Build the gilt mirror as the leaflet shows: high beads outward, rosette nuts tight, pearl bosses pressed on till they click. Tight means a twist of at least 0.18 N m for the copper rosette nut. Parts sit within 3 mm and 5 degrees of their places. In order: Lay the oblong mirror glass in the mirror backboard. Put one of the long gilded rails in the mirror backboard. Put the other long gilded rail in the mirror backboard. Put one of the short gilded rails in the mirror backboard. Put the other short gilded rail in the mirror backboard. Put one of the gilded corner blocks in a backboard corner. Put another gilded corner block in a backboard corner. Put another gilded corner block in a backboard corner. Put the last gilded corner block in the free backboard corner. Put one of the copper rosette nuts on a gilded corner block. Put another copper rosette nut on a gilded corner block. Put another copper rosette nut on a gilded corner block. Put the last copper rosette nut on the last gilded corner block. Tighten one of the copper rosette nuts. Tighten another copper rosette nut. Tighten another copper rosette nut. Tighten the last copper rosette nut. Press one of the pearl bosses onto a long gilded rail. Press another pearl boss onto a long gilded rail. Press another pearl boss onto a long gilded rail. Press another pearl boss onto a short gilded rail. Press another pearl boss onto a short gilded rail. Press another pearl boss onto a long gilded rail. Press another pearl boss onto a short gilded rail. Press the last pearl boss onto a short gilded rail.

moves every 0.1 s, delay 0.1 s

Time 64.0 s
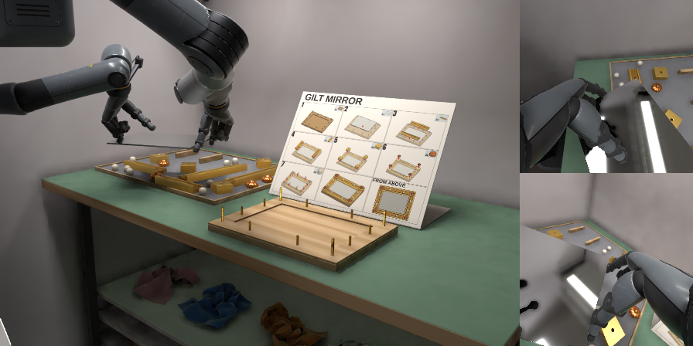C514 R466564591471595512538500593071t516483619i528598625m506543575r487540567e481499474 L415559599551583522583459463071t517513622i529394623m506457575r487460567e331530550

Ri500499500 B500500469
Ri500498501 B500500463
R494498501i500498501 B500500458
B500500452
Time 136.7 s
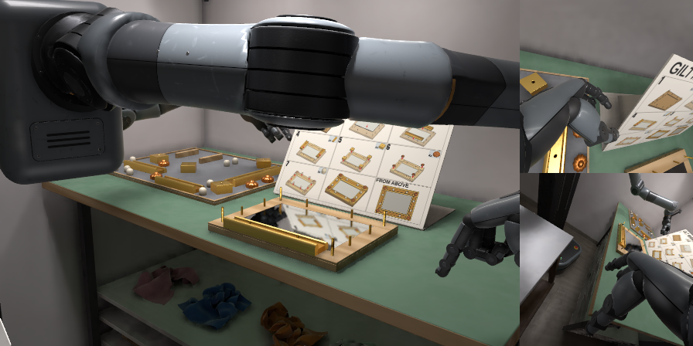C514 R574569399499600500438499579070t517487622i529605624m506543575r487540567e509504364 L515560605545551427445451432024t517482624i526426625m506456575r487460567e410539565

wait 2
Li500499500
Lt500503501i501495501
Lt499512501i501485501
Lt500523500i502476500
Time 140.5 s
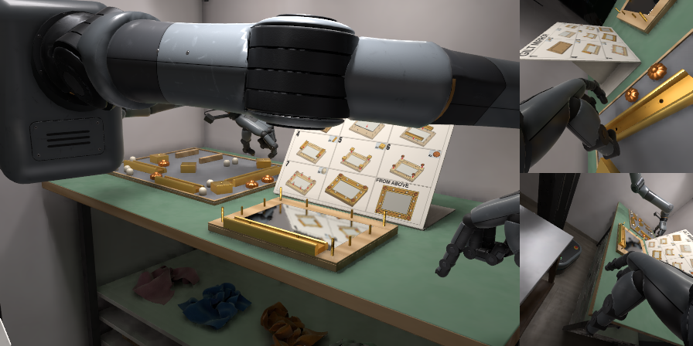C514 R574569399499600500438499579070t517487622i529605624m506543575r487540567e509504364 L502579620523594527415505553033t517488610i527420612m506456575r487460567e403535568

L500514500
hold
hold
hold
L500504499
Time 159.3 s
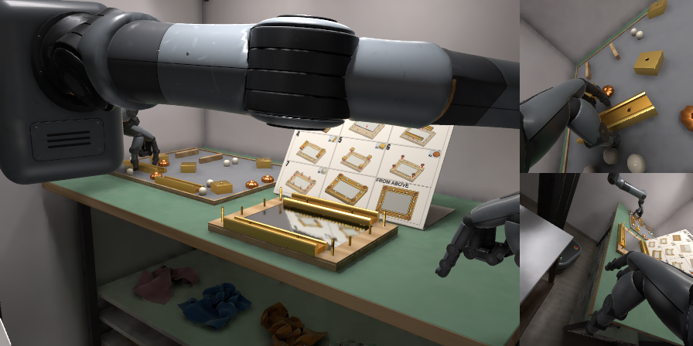C514 R574569399499600500438499579070t517487622i529605624m506543575r487540567e509504364 L411589639500600501448501415034t517488624i527419625m506456575r487460567e355556541

hold
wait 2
Lt500494500i499505500
hold
hold
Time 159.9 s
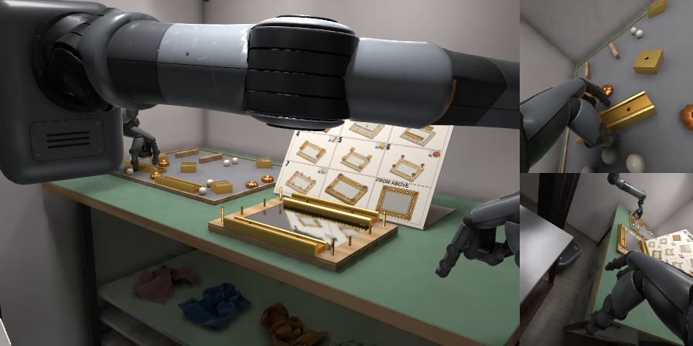C514 R574569399499600500438499579070t517487622i529605624m506543575r487540567e509504364 L411589639500600501448501415032t517487624i526421625m506456575r487460567e355556540

Lt500496500i499505500
Lt500496500
Li499505500
L500496500t501495500
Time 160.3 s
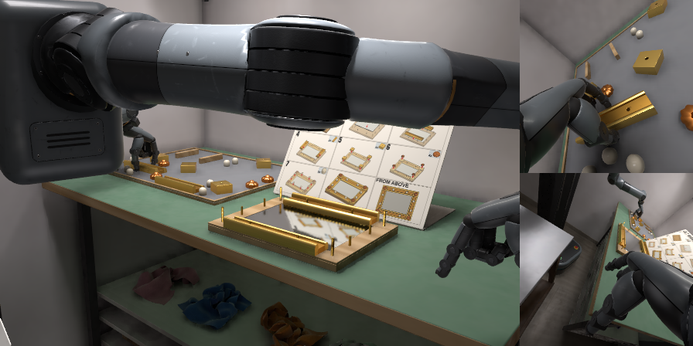C514 R574569399499600500438499579070t517487622i529605624m506543575r487540567e509504364 L411589639500600501448501415028t516485624i526425625m506456575r487460567e355556540

L499484500t501490498i499510498m500500499r500500498
L502469499500501500500t502480496i499518495m500500497r500500497
L509458495500503500500t502480496i499520495r500500497
L520460488500507500500t502480496i498520495m500500497r500500497
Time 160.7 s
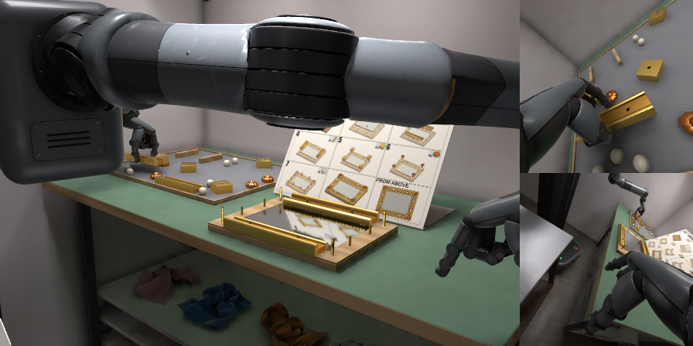C514 R574569399499600500438499579070t517487622i529605624m506543575r487540567e509504364 L412580639500600501447501415024t516482623i526427625m506456573r487460565e355554542

L532473480500511500500t503481496i498519495m500500497r500500497
L540485474500514500500t504483497i499517496m500500497r500500497
L543493471500516500500t504484497i499516496m500500497r500500497
L542498469500516500500t504485498i499515497m500500497r500500497
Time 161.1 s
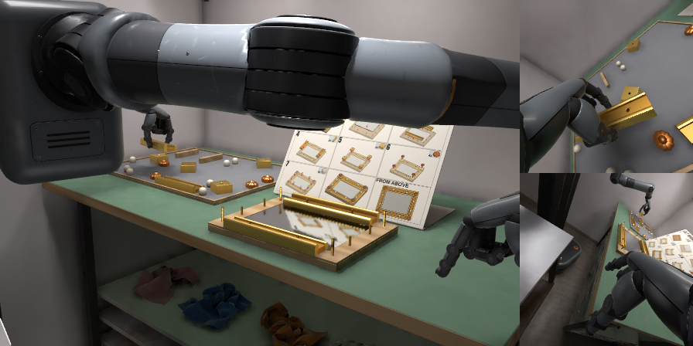C514 R574569399499600500438499579070t517487622i529605624m506543575r487540567e509504364 L429569627500600502430501428024t515482623i526427625m506456569r487460561e356552546

L541499467499516500500t503486498i499514497m500500497
L540499466499516500500t503487498m500500497r500499498
L539499465500516499500t503488498i499513497m500500497
L539499464500517499500t503489498i499512497m500499498r500499499
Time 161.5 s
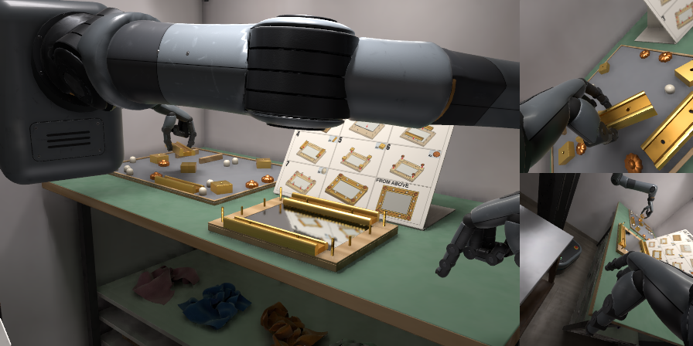C514 R574569399499600500438499579070t517487622i529605624m506543575r487540567e509504364 L445569614499600501417500445024t516482623i526427625m506456565r487459558e359553547

L537499463500516500500m500499498r500499499
L536499462499516500500r500499499
L535500460499516499500t502487498i499512497r500499499
L533499460500516499500t502485498i499514497
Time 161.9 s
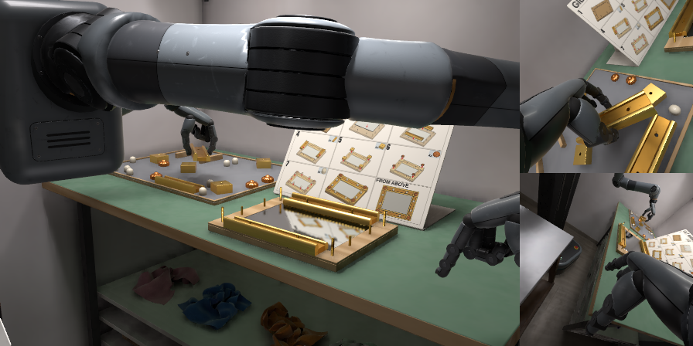C514 R574569399499600500438499579070t517487622i529605624m506543575r487540567e509504364 L461569597499600501405500468025t517483623i526428625m506455563r487458557e364553549

L532499458500517500500
L531499457499517500500
L530499457499517499500
L528499456500517499500
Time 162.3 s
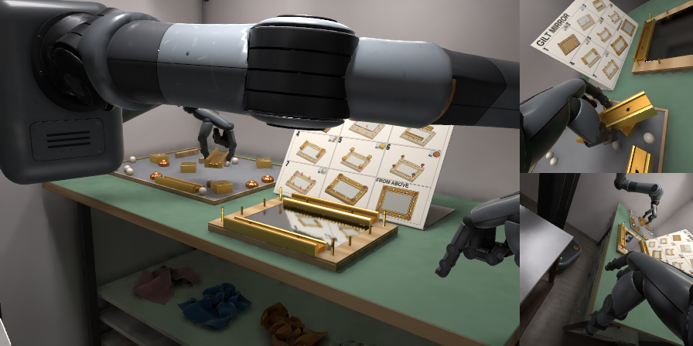C514 R574569399500600500438499579070t517487622i529605624m506543575r487540567e509504364 L475569578500600501400500493025t516482623i526427625m506455563r486457557e371554552

L527499454500516500500
L526499454500516500500t502487498i499513497
L524499454499517499500t502488498
L522500452499518499500
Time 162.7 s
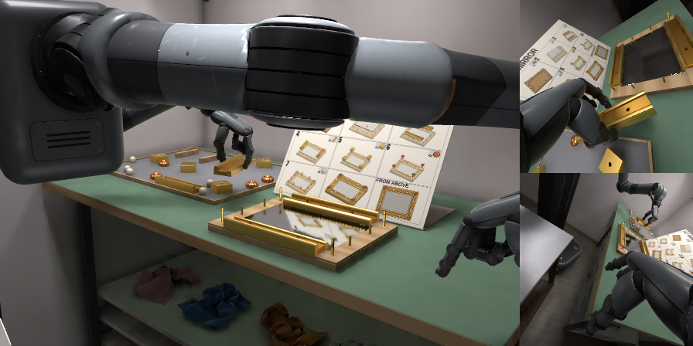C514 R574569399500600500438499579070t517487622i529605624m506543575r487540567e509504364 L487569558500600502402499518025t516482623i526427625m506455563r486457557e380555554

L521500451500518500500
L519505454500517500500
L516513457499515500500
L511520468499511499500e512509490
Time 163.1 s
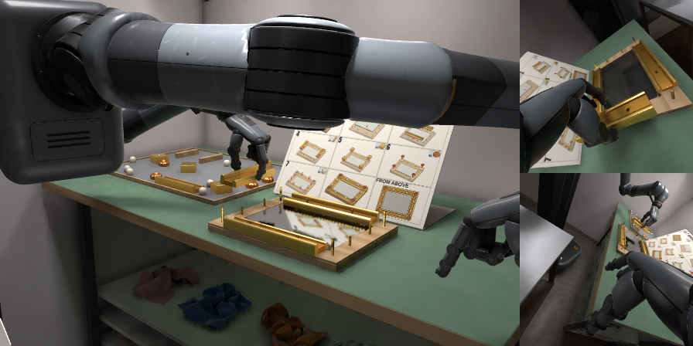C514 R574569399499600500438499579070t517487622i529605624m506543575r487540567e509504364 L496571537500600502410499543025t516482623i526427625m506455563r486457557e391555555

L505523486500505499500
L501519497
hold
hold
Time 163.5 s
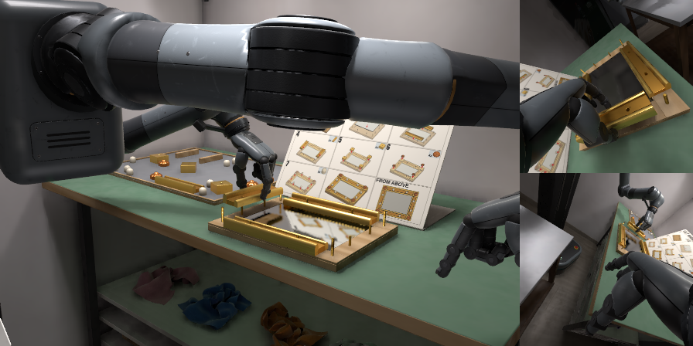C514 R574569399499600500438499579070t517487622i529605624m506543575r487540567e509504364 L498580531500600502413499550025t516482623i526427625m506455563r486457557e394558552

L499500500
hold
L500500500
L500501499502499498500
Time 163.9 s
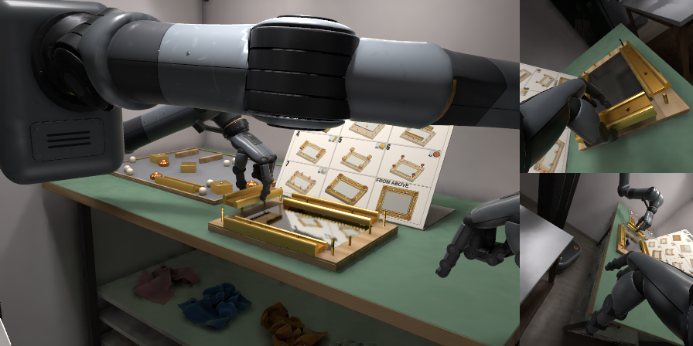C514 R574569399499600500438499579070t517487622i529605624m506543575r487540567e509504364 L498580531500600502413499550025t516482623i526427625m506455563r486457557e393559551

L500503498502498498500
L500504498501499499500
L500503499
L500503500
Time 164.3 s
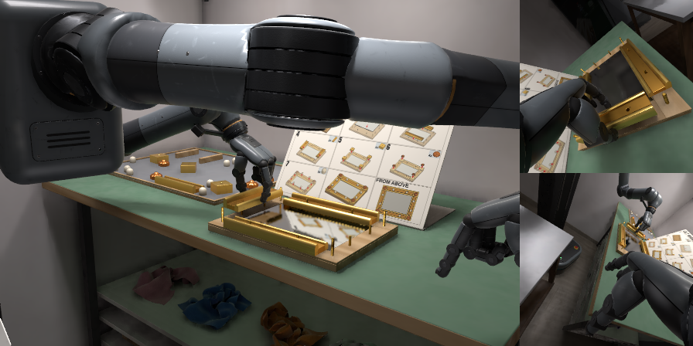C514 R574569399499600500438499579070t517487622i529605624m506543575r487540567e509504364 L498581530502600504413500549025t516482623i526427625m506455563r486457557e392559551

L500503501
L500503500
L499503500
L500500500t503487498
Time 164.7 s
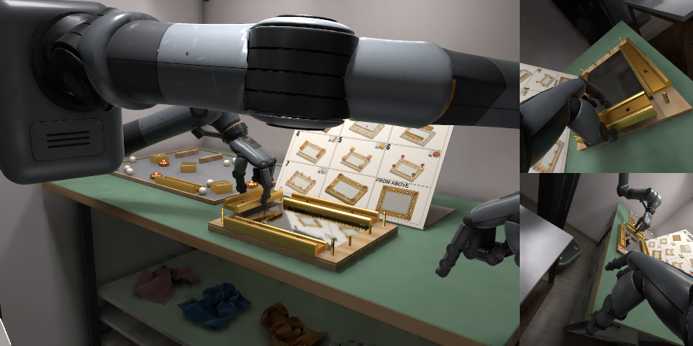C514 R574569399500600500438499579070t517487622i529605624m506543575r487540567e509504364 L498582530503600504413501549025t516482623i526428625m506455563r486457557e392559550

hold
hold
hold
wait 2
L499501501501499500500t503486498i499514497
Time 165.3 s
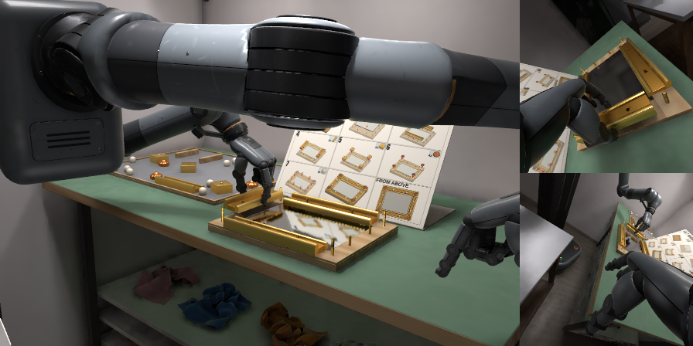C514 R574569399499600500438499579070t517487622i529605624m506543575r487540567e509504364 L498582530502600504413500549025t516482623i526428625m506455563r486457557e392559550

L498502502
L498502502501500499500
L498500501500502499500
hold
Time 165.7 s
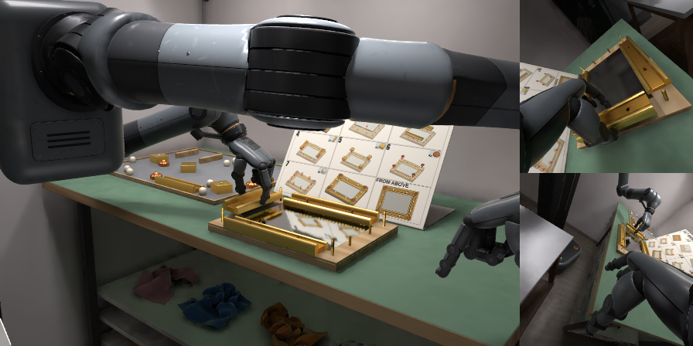C514 R574569399499600500438499579070t517487622i529605624m506543575r487540567e509504364 L498583531503600505413500548024t516482623i526427625m506455563r486457557e391559550

L499500500500500500500
L499500499500498500500
L499499499500497500500t503488499i499514497
L500499499
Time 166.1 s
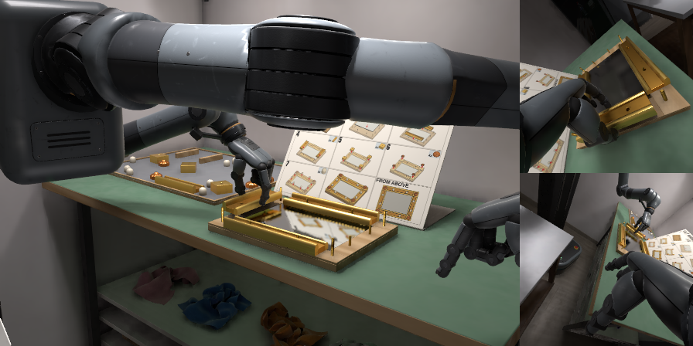C514 R574569399499600500438499579070t517487622i529605624m506543575r487540567e509504364 L497583530503600505412501548024t516482623i526427625m506455563r486457557e391560550

L501500499i499513497
L501500499500501500500t503489498i499512497
L501500499500503500500
L501499500t503489499i499510498
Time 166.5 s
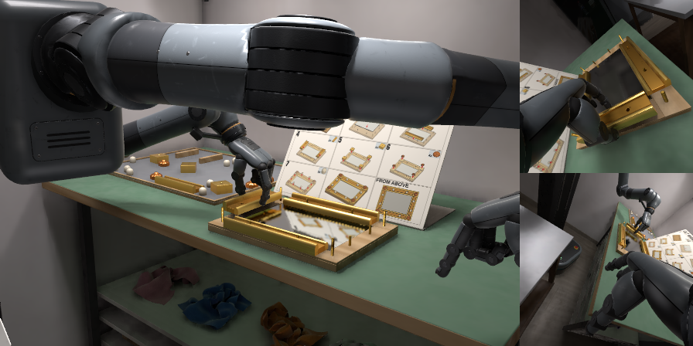C514 R574569399499600500438499579070t517487622i529605624m506543575r487540567e509504364 L498583530503600505412500548025t516483624i526428625m506455563r486457557e391560550

L501499501i499511498
L500500501500499500500t502487498i499512497
L499500501
L498500500500499500500t501488498i499511498
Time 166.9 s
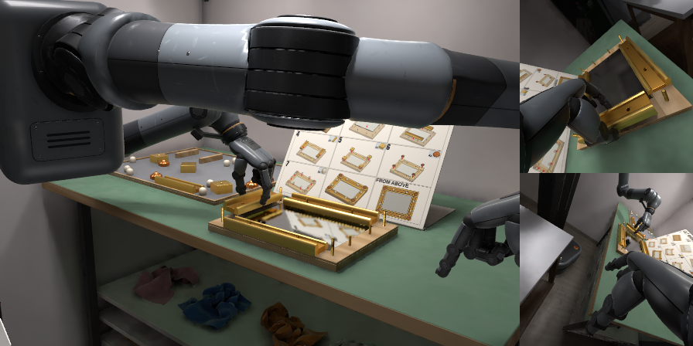C514 R574569399499600500438499579070t517487622i529605624m506543575r487540567e509504364 L498583530503600505413500549025t517483624i526428625m506455563r486457557e391559550

Lt502489498i499510498
hold
Lt502490499
hold
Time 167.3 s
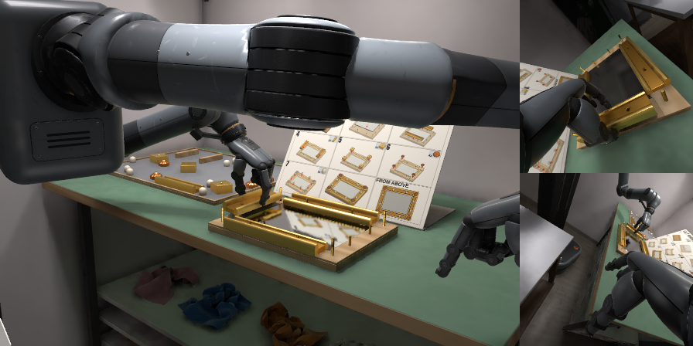C514 R574569399499600500438499579070t517487622i529605624m506543575r487540567e509504364 L497583530503600505412500548024t516482624i526428625m506455563r486457557e391560550

L500500500
L500501500
L500503500
L500505500
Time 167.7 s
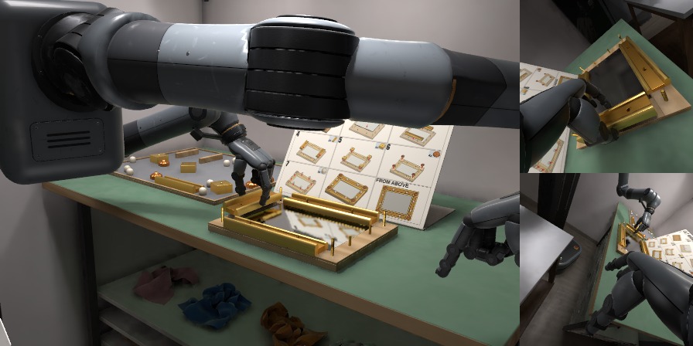C514 R574569399499600500438499579070t517487622i529605624m506543575r487540567e509504364 L498583530503600505412500548025t516482624i526428625m506455563r486457557e391560550

L500505500t502490499i499510498
L500504500t502491499
L500504500i499509498
L500504500
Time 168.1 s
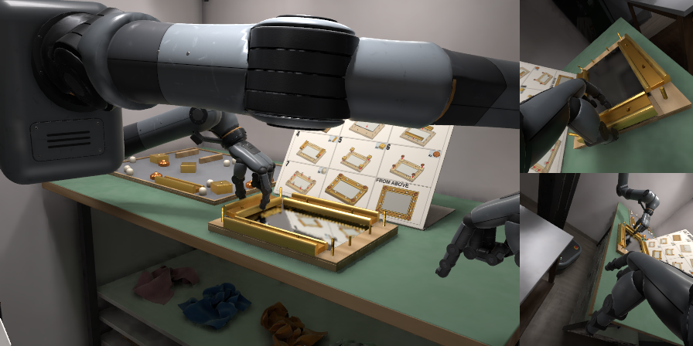C514 R574569399499600500438499579070t517487622i529605624m506543575r487540567e509504364 L498585530503600505412500548025t516483624i526428625m506455563r486457557e390560550

L500504500
L500504500
L499504500
L500499500t502488498i499510498
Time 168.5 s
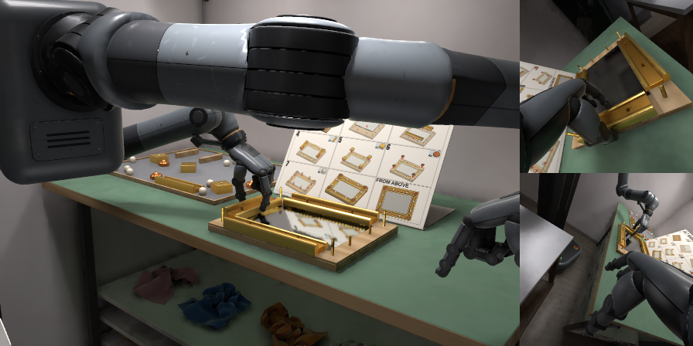C514 R574569399500600500438499579070t517487622i529605624m506543575r487540567e509504364 L498587530503600505412501548025t516483624i526428625m506455563r486457557e390560549

hold
hold
hold
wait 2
L500501500
